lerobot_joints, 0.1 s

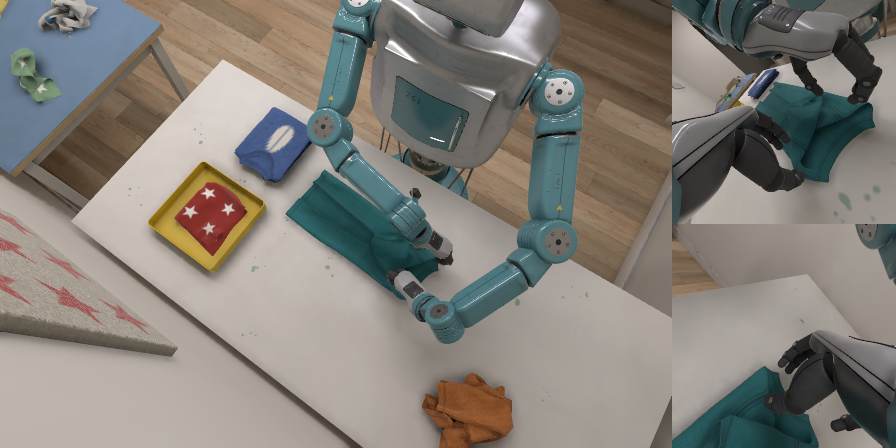R joints 72 -10 -84 69 75 -61 -24, 389 186 67, 1 -10 -99, -14 98 -10, 44, tips 15 17 124, 22 76 125, 4 76 125. L joints 69 33 -67 61 110 -82 -90, 512 184 66, -4 -10 -99, 32 94 -10, 45, tips 15 -17 124, 21 -77 125, 4 -77 126. Torso joints 307. Base. Camera 775 211 1196, -26 -23 -94, -57 82 -5
{"right_j1.pos": 72.0, "right_j2.pos": -9.8, "right_j3.pos": -84.1, "right_j4.pos": 69.2, "right_j5.pos": 75.2, "right_j6.pos": -61.4, "right_j7.pos": -23.7, "right_grip.pos": 46, "right_thumb_x.pos": 14.6, "right_thumb_y.pos": 17.3, "right_thumb_z.pos": 124.3, "right_index_x.pos": 21.6, "right_index_y.pos": 76.2, "right_index_z.pos": 124.8, "right_middle_x.pos": 4.2, "right_middle_y.pos": 76.5, "right_middle_z.pos": 125.0, "left_j1.pos": 68.8, "left_j2.pos": 33.3, "left_j3.pos": -66.9, "left_j4.pos": 61.0, "left_j5.pos": 109.6, "left_j6.pos": -82.4, "left_j7.pos": -90.1, "left_grip.pos": 46, "left_thumb_x.pos": 14.7, "left_thumb_y.pos": -17.2, "left_thumb_z.pos": 124.0, "left_index_x.pos": 21.4, "left_index_y.pos": -76.6, "left_index_z.pos": 125.2, "left_middle_x.pos": 3.9, "left_middle_y.pos": -76.9, "left_middle_z.pos": 125.5, "t1.pos": 306.8, "forward.pos": 0.0, "left.pos": 0.0, "turn_left.pos": 0.0}

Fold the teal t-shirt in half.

{"right_j1.pos": 73.0, "right_j2.pos": -13.5, "right_j3.pos": -85.5, "right_j4.pos": 62.6, "right_j5.pos": 79.2, "right_j6.pos": -60.2, "right_j7.pos": -29.5, "right_grip.pos": 46, "right_thumb_x.pos": 14.8, "right_thumb_y.pos": 18.0, "right_thumb_z.pos": 124.3, "right_index_x.pos": 21.5, "right_index_y.pos": 75.7, "right_index_z.pos": 125.2, "right_middle_x.pos": 4.2, "right_middle_y.pos": 76.7, "right_middle_z.pos": 125.1, "left_j1.pos": 69.0, "left_j2.pos": 32.1, "left_j3.pos": -67.2, "left_j4.pos": 59.1, "left_j5.pos": 109.5, "left_j6.pos": -83.6, "left_j7.pos": -92.1, "left_grip.pos": 47, "left_thumb_x.pos": 14.9, "left_thumb_y.pos": -17.6, "left_thumb_z.pos": 124.0, "left_index_x.pos": 21.4, "left_index_y.pos": -76.4, "left_index_z.pos": 125.2, "left_middle_x.pos": 3.9, "left_middle_y.pos": -76.5, "left_middle_z.pos": 125.5, "t1.pos": 307.2, "forward.pos": 0.0, "left.pos": 0.0, "turn_left.pos": 0.0}
